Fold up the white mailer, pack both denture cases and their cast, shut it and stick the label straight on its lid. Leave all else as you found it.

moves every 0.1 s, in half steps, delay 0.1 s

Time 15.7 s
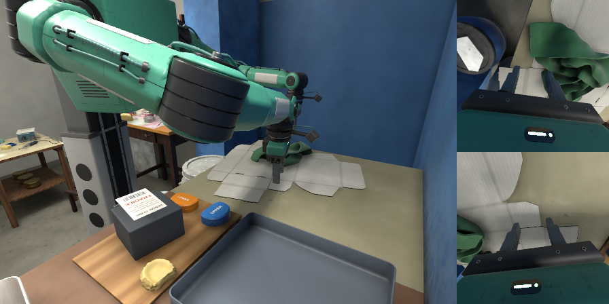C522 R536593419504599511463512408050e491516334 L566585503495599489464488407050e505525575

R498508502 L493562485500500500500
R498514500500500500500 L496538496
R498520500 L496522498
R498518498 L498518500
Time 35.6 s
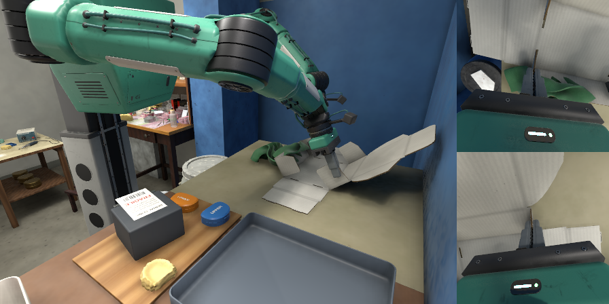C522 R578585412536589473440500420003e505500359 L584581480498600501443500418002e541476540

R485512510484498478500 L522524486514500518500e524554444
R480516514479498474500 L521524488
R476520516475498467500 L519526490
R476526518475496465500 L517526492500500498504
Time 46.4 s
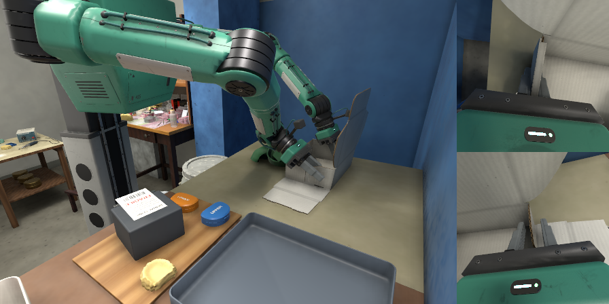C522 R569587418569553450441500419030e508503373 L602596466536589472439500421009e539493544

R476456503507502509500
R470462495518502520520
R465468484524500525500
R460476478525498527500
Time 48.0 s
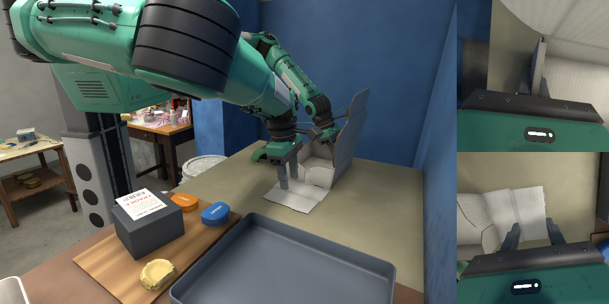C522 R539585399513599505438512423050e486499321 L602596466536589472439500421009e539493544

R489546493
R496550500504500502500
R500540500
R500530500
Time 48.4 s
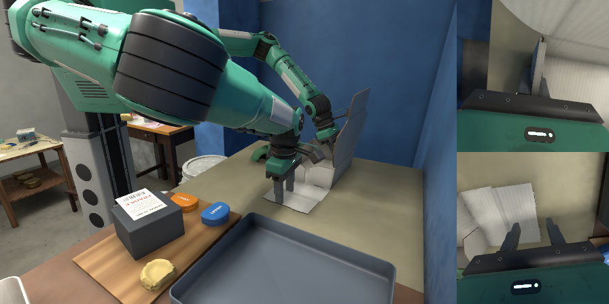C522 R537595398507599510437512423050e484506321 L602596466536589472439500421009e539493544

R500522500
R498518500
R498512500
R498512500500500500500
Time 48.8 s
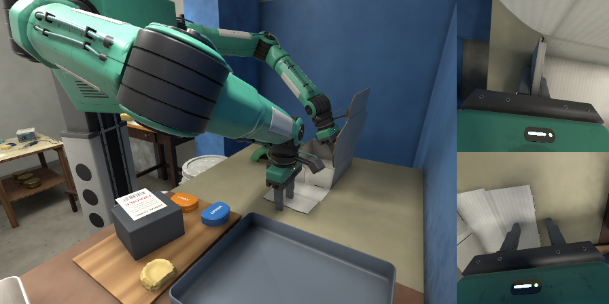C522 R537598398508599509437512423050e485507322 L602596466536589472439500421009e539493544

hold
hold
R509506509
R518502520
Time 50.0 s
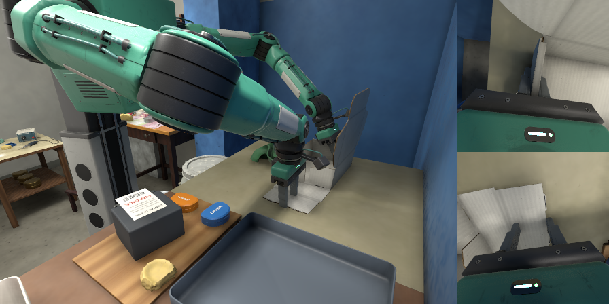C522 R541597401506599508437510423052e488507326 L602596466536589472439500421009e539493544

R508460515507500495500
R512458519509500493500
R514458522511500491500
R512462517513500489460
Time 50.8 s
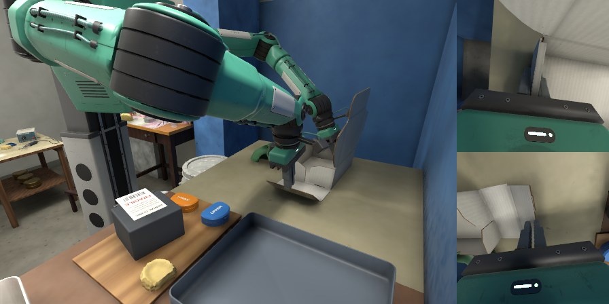C522 R537586398513598516438520424000e479502314 L603596467536589472439500421009e539493544

R470520463
R487524487
R500528500502500500500
R504530504502500498500
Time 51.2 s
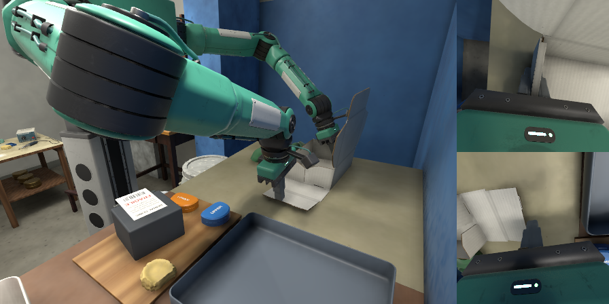C522 R532591391513598516438521425000e475505311 L602596466536589472438500421009e539493544

R505532509
R507530511
R509522511
R507516511e513506513
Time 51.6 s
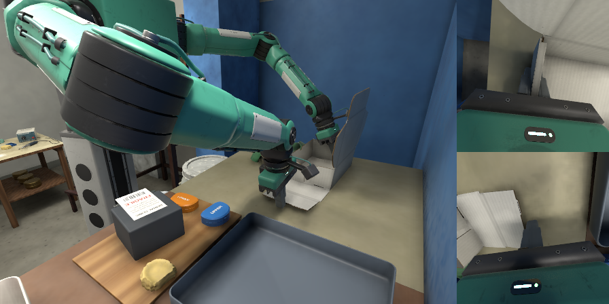C522 R533598393514598517438522425000e476509313 L602596466536589472438500421009e539493544

R509506511502500498500
R510500515504500496500
R510488515509500493500
R510474515511500491500
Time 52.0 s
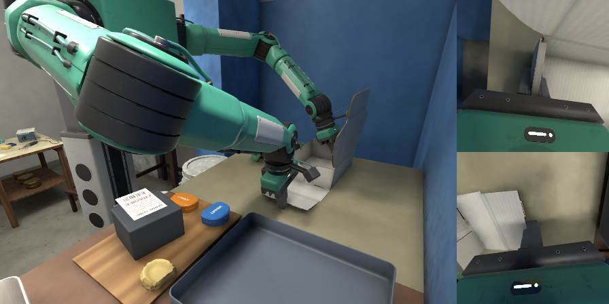C522 R535598395515597518438524425000e477509314 L602596466536589472438500421009e539493544

R514462520511500491500
R519454526511500489500
R525454535511500491500
R530458541511500493500
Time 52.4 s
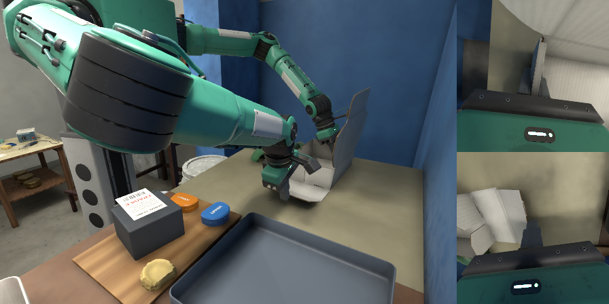C522 R539589399522594526440534428000e476507313 L602596466536589472438500421009e539493544

R530464539509500495500
R528472537505500494520
R527478535
R528484537502500498538
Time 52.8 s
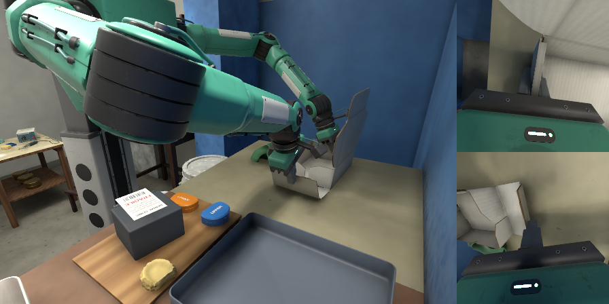C522 R544584406525592530441539429014e481506317 L602596466536589472438500421009e539493544

R528488537
R528492537500500500519
R528494539
R530494539e532496542
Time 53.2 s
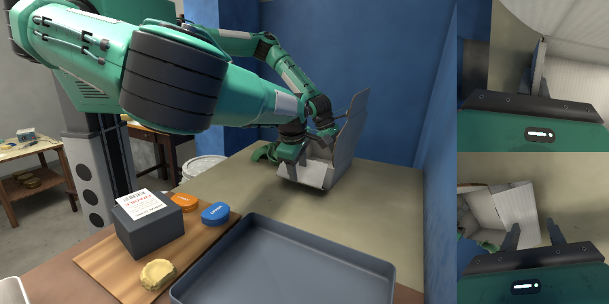C522 R551581414525592530441539429059e487506324 L602596466536589472438500421009e539493544

R528490537
R527486533498500502500
R523494531496500504500
R523504529494500501500
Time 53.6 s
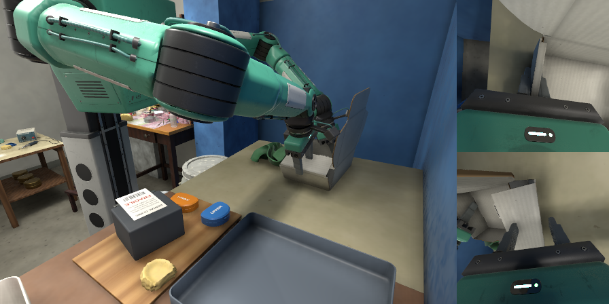C522 R557579421523593529441537429059e493505333 L602596466536589472438500421009e539493544

R525512527492500499500
R528520523486500497493
R529528515476500498500
R525534507466502498496
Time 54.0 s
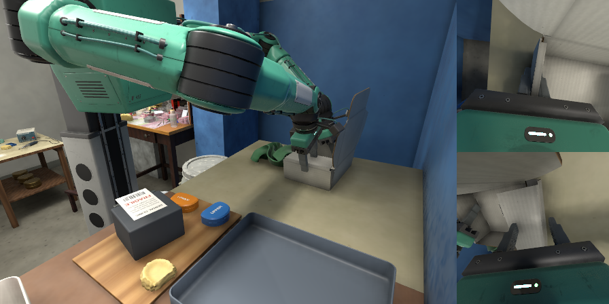C522 R563583427524595521441532426052e499505344 L602596466536589472438500421009e539493544

R518538498460504498500
R513540489458506496500
R508540483462506494500
R504538476467506490487
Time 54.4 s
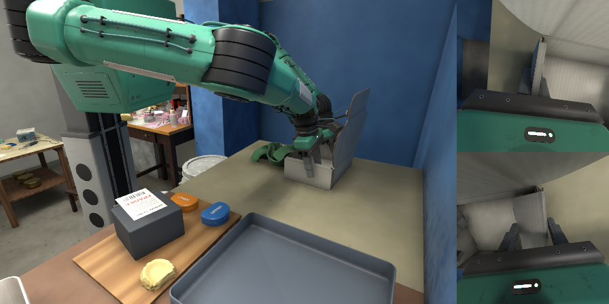C522 R567591427526596493439510421056e505504359 L602596466536589472439500421009e539493544

R501524476473506489500
R499508474479504490484
R496498477485502490500
R494496477491502491490
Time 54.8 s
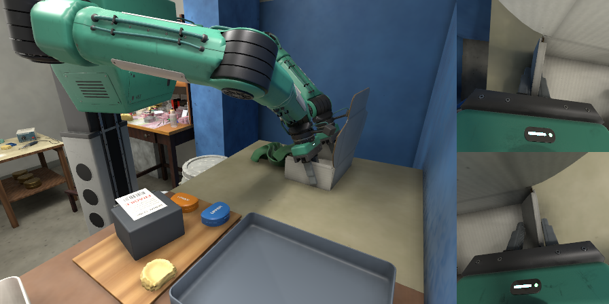C522 R567595422532592475437501422029e506504364 L602596466535589472439499421009e539493543

R496498483493502493485
R501502488493500493490
R501502492494500495492
R500500496
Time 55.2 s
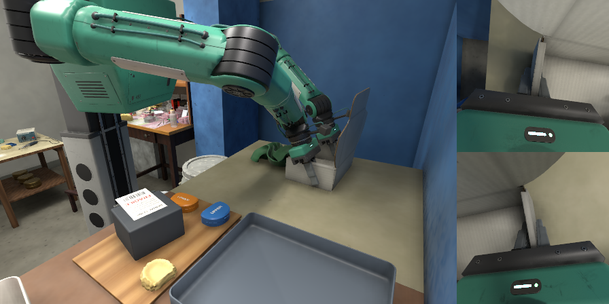C522 R567595420536589471437500422011e506503364 L602596466536589473440500420009e539493543

hold
R502502498
R500510498
R500520498
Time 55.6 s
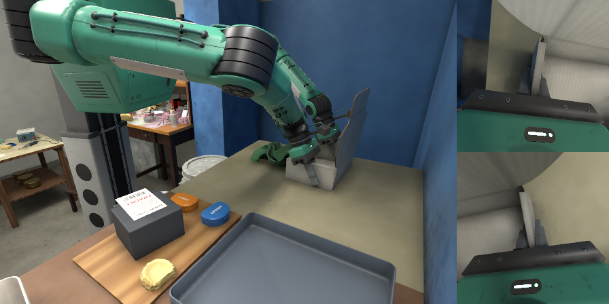C522 R567595420536589471437500422009e506503364 L602596466536589473440500420009e540493543

R500530498
R500538498
R500544500
R500546498
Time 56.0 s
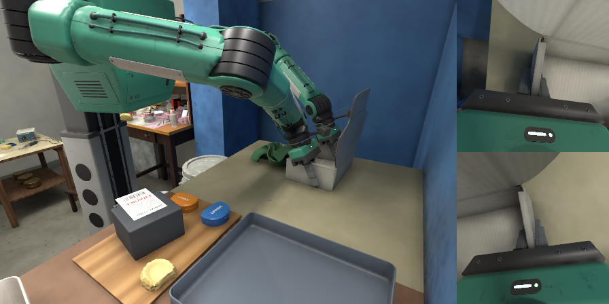C522 R567596420536589471437500423010e506505365 L602596466536589473440500420009e540493543

R502544498
hold
hold
hold
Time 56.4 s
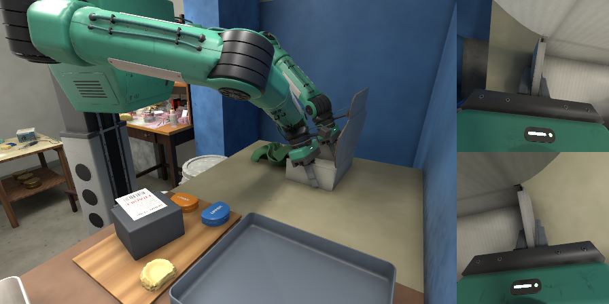C522 R567597420535590472437500422010e506505365 L602596466536589473440500420009e540494543

hold
R502518498 L498504502
R503500494496500496500 L498498500
R510496483497494494500 L495496493498496496500
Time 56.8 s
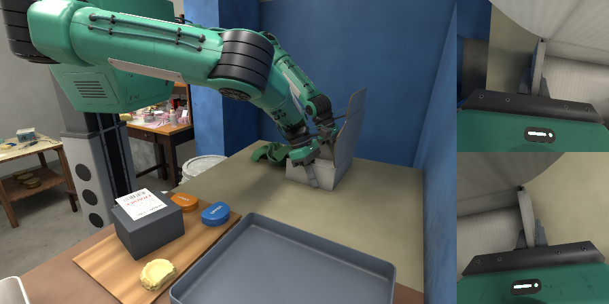C522 R567597420534590472437500422010e506504364 L602596466536589473440500420009e539493543

R518496466497490494500 L492496485498490496500e503502492
R519498452497484494500 L485496474496484498500e508506481
R522498444496482496500 L481498468498482498500
R526500440498480498500 L480500464498480498500
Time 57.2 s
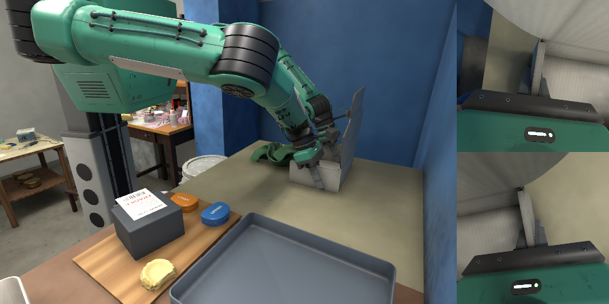C522 R571596414539589475446500416009e505502357 L601595463540588476448500414009e540494541

R528502441498478498500 L480502462500478500500
R530502443500478498500 L478500461500480500500
R528502447500480496500 L478500463500482500500
R523502454500484496500 L479500466498484500500
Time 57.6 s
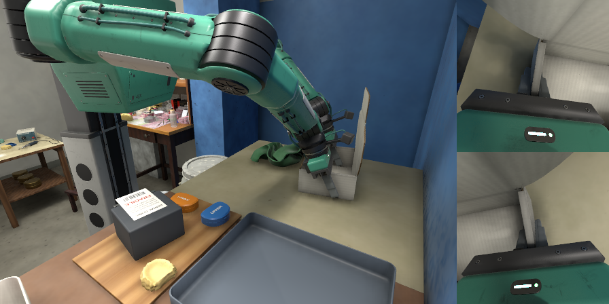C522 R576596402542589482461500408009e502499348 L598595455543589483464500407009e542497535

R520502464498488498500 L481500472498486500500e509510471
R512504479498494498500 L486502482
hold
L492504495
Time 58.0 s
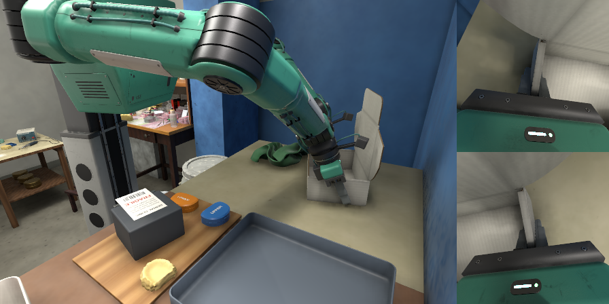C522 R579596396543589486470500405009e501499345 L596595451545589487473500404009e543498532

R502504498
hold
hold
R502500498500504496521 L494500495500504498521
R502496498 L494494495
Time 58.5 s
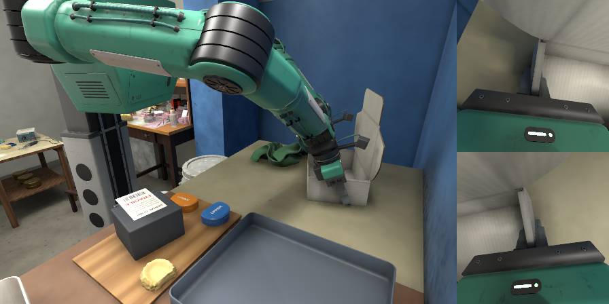C522 R579596396543589486470500405009e501499345 L596595451544589487473500404009e543498532

R502486498 L494486497
R498474498 L498474500
R498450500500500498500 L498452500
R496428500 L496432500500500498516
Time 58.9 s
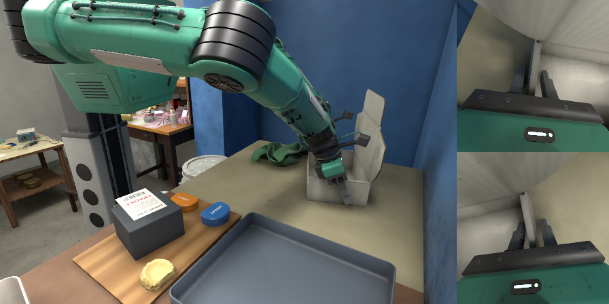C522 R580593395544589485468500405030e500495343 L596592451545589487471500404030e543495534

R490402499 L496426498e499462512
R478392496 L498432500e499460510
R441412492500502502500 L500432504e499462508
R401450486502506504540 L495436508500498502500
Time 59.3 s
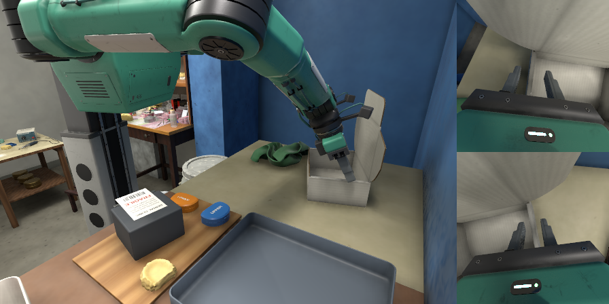C522 R576572395545588485468500405030e497482336 L595576451545588487471500404046e542487538

R379476483505510509540e466470444 L492438515493490511500
R369494482505514511540e469482452 L489444525488480523500
R367502482505516513530 L486450535480468536500
R367504482507516513500 L483454543475460548500
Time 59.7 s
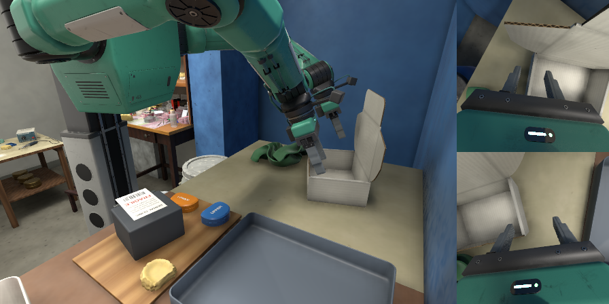C522 R551568392539591485461501408093e490477325 L594564455536592485482491402046e539481545

R369502482507516513500 L485458543471456551500
R367502482505518515500 L489458543471456551500
R367502482505518515500e466502460 L493458544471456551500
R367502482507516513500e462504460 L500456542470456553500
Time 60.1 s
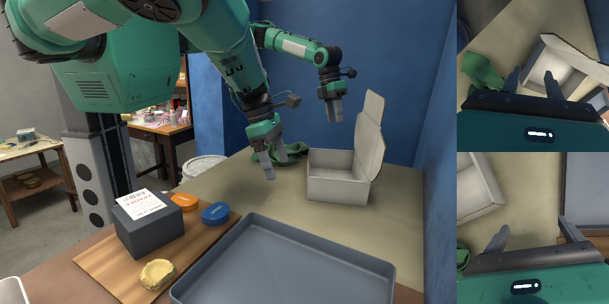C522 R520568388527595485448501414094e482477315 L591554466504595469526469409046e534483555

R367502482507516513500e460510460 L508456539470456553500
R371506481507516513500e460514462 L515456534470456553500
R387524480505512511500e465530468 L525458529472456553500
R409540482503508508500e472542475 L535458516473456551500
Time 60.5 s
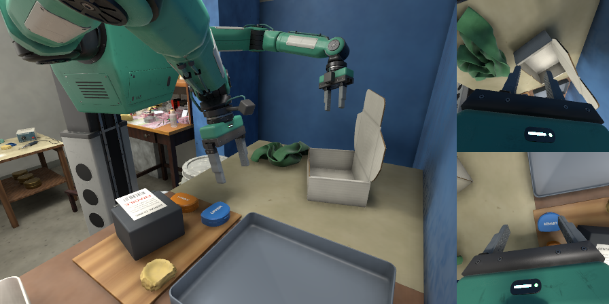C522 R494570385519597487440501420094e473480307 L595544473481582446566470431046e532486558

R445532488e487528491 L543468492471454551500
R480512496500502502500e496512496 L547478471471454551500
Re500504500 L549486457471456551500
L545490454473458547500e523560450
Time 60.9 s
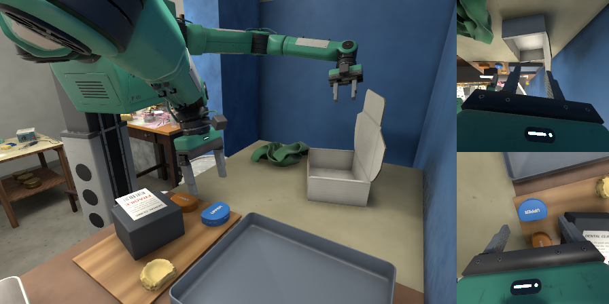C522 R487574384517598487438500421094e471484305 L604539470475563426590487459046e536492551

L527494469483474528500e511552467
L505498490493490509500e503522488
hold
L496496500
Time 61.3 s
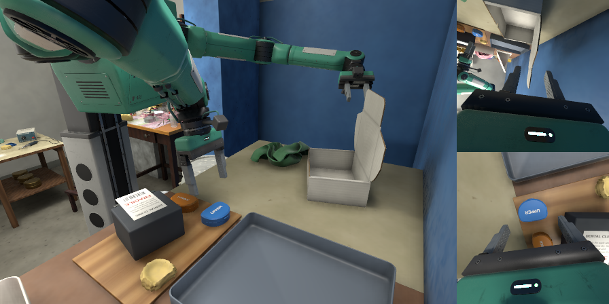C522 R487574384516598487438500421094e472484306 L609538465477549416597501474046e537498548

R498500500
R500508500
R500516502500502500500
R502532498 L496498500
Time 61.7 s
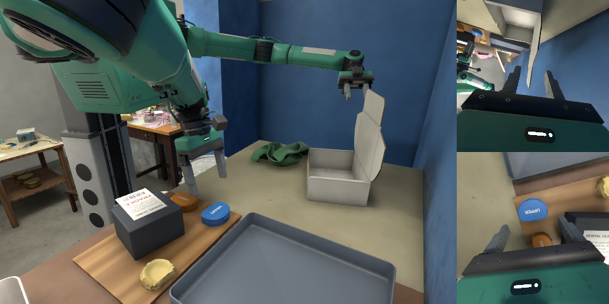C522 R488575384516598487438500422094e472486306 L610538465477550416597500474046e537498548

R505546494
R507552493
R507552493
R507548493
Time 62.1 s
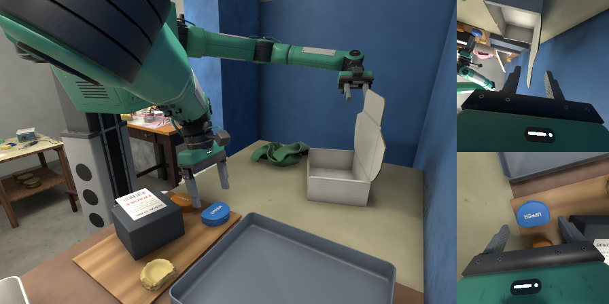C522 R489585383516598487437500422094e472493307 L609538465477550416597500474046e537498548

R505542494e502520502
R502530496e505512507
R500518498
R500508498
